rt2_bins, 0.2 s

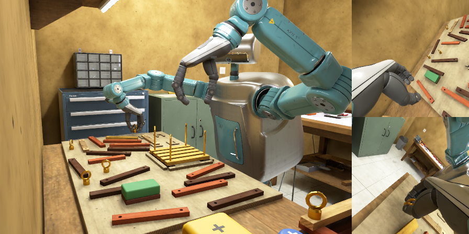R 531 -269 52, -1 1 -100, -98 -19 1, 9, tips 15 35 124, 21 58 125, 4 59 125. L 532 425 277, 0 0 -100, -97 24 0, 36, tips 15 -21 124, 21 -72 125, 4 -72 125. Base. Camera 788 960 338, -35 -92 -18, -93 36 1

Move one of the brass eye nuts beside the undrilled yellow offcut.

0 139 123 118 128 128 128 255 128 128 128 128 128 128 128 128 128 128 128 128 128 128 128 160 128 128 128 128 128 128 128 128 128 128 128 128
